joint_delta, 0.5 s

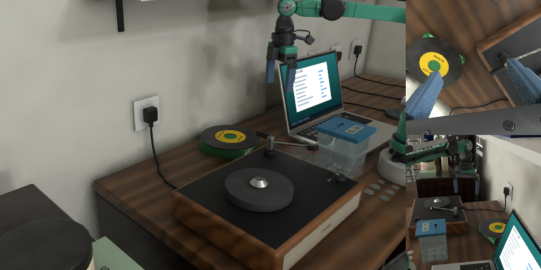R joints 7 16 85 0 90 -29, 351 -41 233, 0 0 -100, -38 92 0, 76. Camera 545 889 508, -1 -91 -41, -100 0 2

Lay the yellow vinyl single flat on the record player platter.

R549609692501501244500
